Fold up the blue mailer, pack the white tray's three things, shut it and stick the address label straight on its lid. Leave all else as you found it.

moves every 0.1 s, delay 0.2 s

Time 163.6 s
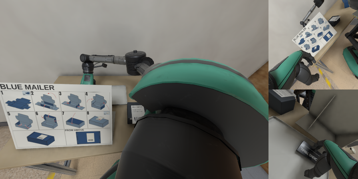C543 R440619360499599511505511401078t515500624i524594625m506592626r490540566l479539559e507550344 L398568215500600500486500401036t515479624i524427625m506428625r490460566l478461559e430537119 E438541

R500501497498500500500
R501503491495500499500
R501504485492501499500
R501505483491501499500
R501504487493501500500
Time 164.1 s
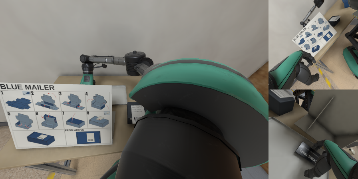C543 R440620357500600505505505400079t515500624i524594625m506593625r490540566l479539559e506552344 L398569215500600500486500401036t515479624i524427625m506428625r490460566l478461559e430537119 E438541

hold
R501504498
R500509500
R500514500
R500515500
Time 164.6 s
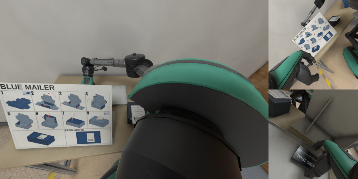C543 R440623353500600499504499400079t515500624i524594625m506593625r490540566l479539559e506554343 L398569215500600500486500401036t515479624i524427625m506428625r490460566l478461559e430537119 E438541

R500512500
hold
R501502500t499501500
hold
hold
